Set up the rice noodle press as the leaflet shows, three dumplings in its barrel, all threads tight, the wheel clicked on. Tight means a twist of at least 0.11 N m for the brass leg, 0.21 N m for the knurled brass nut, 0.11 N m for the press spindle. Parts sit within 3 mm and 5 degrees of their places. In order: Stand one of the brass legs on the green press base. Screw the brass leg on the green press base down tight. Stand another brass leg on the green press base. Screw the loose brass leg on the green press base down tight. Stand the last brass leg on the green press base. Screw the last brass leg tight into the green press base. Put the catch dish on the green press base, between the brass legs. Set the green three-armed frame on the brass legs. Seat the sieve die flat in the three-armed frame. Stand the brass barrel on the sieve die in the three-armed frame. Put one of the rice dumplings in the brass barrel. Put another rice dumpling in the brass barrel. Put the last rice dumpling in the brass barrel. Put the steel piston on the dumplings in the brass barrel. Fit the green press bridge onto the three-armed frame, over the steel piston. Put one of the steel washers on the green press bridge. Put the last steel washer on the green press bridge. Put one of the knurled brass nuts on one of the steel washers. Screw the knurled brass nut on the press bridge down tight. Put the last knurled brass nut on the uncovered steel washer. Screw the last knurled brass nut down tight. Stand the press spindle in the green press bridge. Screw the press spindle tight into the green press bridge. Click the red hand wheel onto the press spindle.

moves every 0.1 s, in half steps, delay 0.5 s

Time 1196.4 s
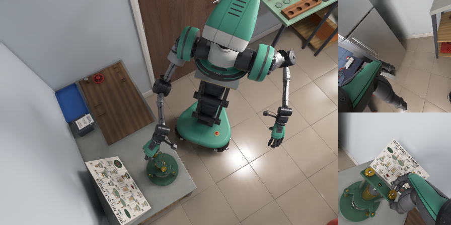C566 R458831329500600500447500415033t513523624i524570625m506571625r490541560l478540554e466810431 L642871362500600500518500598096t515512623i521399626m504394626r487393622l472396602e660805468

hold
R499500502r500501501
Rr500501501
hold
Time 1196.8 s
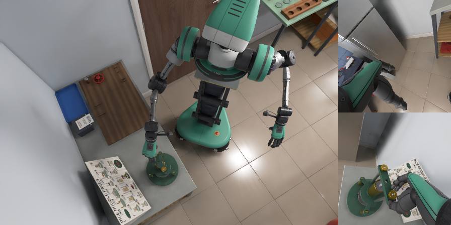C566 R458831328499600500484500401033t514523624i524570625m507571625r490539563l478539558e463809433 L642871362500600500518500598096t515512623i521399626m504394626r487393622l472396602e660805467

hold
hold
hold
R502500501
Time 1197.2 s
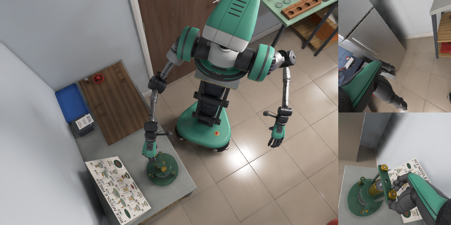C566 R458831329500600500484500401033t515523624i524570625m507571625r490540566l479539560e463809433 L642871362500600500518500598096t515512623i521399626m504394626r487393622l472396602e660805468

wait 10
R498500499t500504500i500496500m500495500
R499498497
R499498497501502498500t500504500m500495499
R500500500501504498500t500504500i500496500m500494499
R500500500500504500500i500496500m500495500
Rt500501500m499500500
R499500502500502500500t501505499i499499500m499498499
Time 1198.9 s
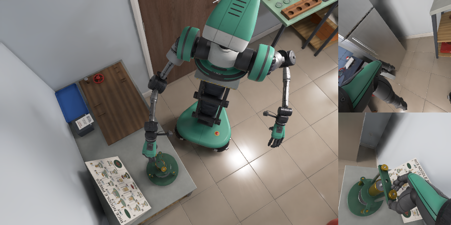C566 R458831329500600500484500401029t515525624i524568625m507569626r490540566l479539560e463809433 L642871362500600500519500598096t515512623i521399626m504394626r487393622l472396602e660805468

R499500502500504500500t502518495i498493498m499492496r500500498l500500498
R500500500500504500500t502524492i498490497m500488495r500500497
R500500500500504500500i498489496l501500497
R500498500500510500500i498488496m500488495r500500497
